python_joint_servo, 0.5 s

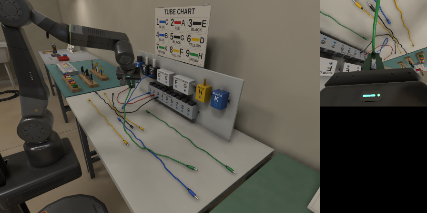R joints 12 13 88 34 67 -75, 502 -33 1106, 35 46 -82, -79 61 1, 11. Torso joints 428. Base. Camera 106 -821 1422, 53 72 -45, 81 -59 1
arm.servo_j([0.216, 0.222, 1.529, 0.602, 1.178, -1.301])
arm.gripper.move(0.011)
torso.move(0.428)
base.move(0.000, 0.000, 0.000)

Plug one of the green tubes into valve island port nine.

arm.servo_j([0.269, 0.432, 1.470, 0.582, 0.894, -1.142])
arm.gripper.move(0.000)
